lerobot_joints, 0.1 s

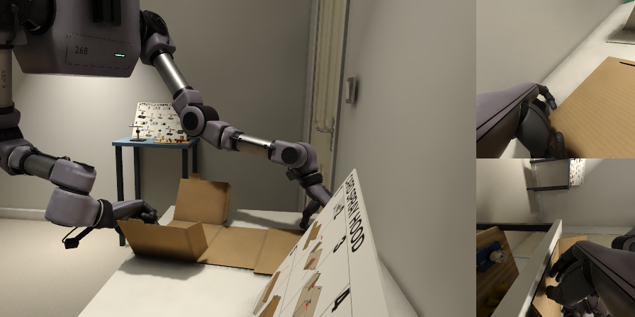R joints -28 -7 114 60 -73 -146, 291 -52 18, 69 40 -60, -42 90 12, 14, tips 15 32 124, 22 61 125, 5 61 125, -11 40 66, -27 38 60. L joints 34 -4 49 7 -52 0, 639 189 10, -12 -17 -98, -99 5 12, 26, tips 15 -19 108, 24 -77 110, 5 -44 74, -11 -40 66, -27 -37 59. Torso joints 696. Base. Camera 825 -656 385, -45 87 -20, 89 46 3
{"right_j1.pos": -27.8, "right_j2.pos": -6.5, "right_j3.pos": 114.2, "right_j4.pos": 59.9, "right_j5.pos": -73.4, "right_j6.pos": -146.2, "right_grip.pos": 15, "right_thumb_x.pos": 15.4, "right_thumb_y.pos": 32.0, "right_thumb_z.pos": 124.0, "right_index_x.pos": 21.7, "right_index_y.pos": 61.2, "right_index_z.pos": 125.0, "right_middle_x.pos": 5.0, "right_middle_y.pos": 61.3, "right_middle_z.pos": 125.2, "right_ring_x.pos": -11.3, "right_ring_y.pos": 40.0, "right_ring_z.pos": 66.4, "right_little_x.pos": -27.1, "right_little_y.pos": 37.8, "right_little_z.pos": 60.0, "left_j1.pos": 33.7, "left_j2.pos": -4.3, "left_j3.pos": 48.9, "left_j4.pos": 6.6, "left_j5.pos": -52.5, "left_j6.pos": -0.3, "left_grip.pos": 27, "left_thumb_x.pos": 15.2, "left_thumb_y.pos": -19.4, "left_thumb_z.pos": 108.0, "left_index_x.pos": 23.6, "left_index_y.pos": -76.6, "left_index_z.pos": 110.5, "left_middle_x.pos": 5.0, "left_middle_y.pos": -43.6, "left_middle_z.pos": 74.0, "left_ring_x.pos": -11.3, "left_ring_y.pos": -40.2, "left_ring_z.pos": 66.4, "left_little_x.pos": -27.0, "left_little_y.pos": -37.3, "left_little_z.pos": 59.4, "t1.pos": 696.4, "forward.pos": 0.0, "left.pos": 0.0, "turn_left.pos": 0.0}

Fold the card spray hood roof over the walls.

{"right_j1.pos": -27.5, "right_j2.pos": -6.8, "right_j3.pos": 113.2, "right_j4.pos": 58.8, "right_j5.pos": -72.9, "right_j6.pos": -146.8, "right_grip.pos": 15, "right_thumb_x.pos": 15.4, "right_thumb_y.pos": 31.8, "right_thumb_z.pos": 124.0, "right_index_x.pos": 21.8, "right_index_y.pos": 61.7, "right_index_z.pos": 125.2, "right_middle_x.pos": 5.0, "right_middle_y.pos": 61.5, "right_middle_z.pos": 125.2, "right_ring_x.pos": -11.3, "right_ring_y.pos": 40.2, "right_ring_z.pos": 66.8, "right_little_x.pos": -27.1, "right_little_y.pos": 37.8, "right_little_z.pos": 60.2, "left_j1.pos": 31.5, "left_j2.pos": -2.9, "left_j3.pos": 57.0, "left_j4.pos": 12.6, "left_j5.pos": -58.8, "left_j6.pos": 0.0, "left_grip.pos": 25, "left_thumb_x.pos": 14.8, "left_thumb_y.pos": -19.1, "left_thumb_z.pos": 108.5, "left_index_x.pos": 22.6, "left_index_y.pos": -72.6, "left_index_z.pos": 109.5, "left_middle_x.pos": 5.0, "left_middle_y.pos": -43.7, "left_middle_z.pos": 74.0, "left_ring_x.pos": -11.3, "left_ring_y.pos": -40.1, "left_ring_z.pos": 66.9, "left_little_x.pos": -27.2, "left_little_y.pos": -37.3, "left_little_z.pos": 59.5, "t1.pos": 695.6, "forward.pos": 0.0, "left.pos": 0.0, "turn_left.pos": 0.0}
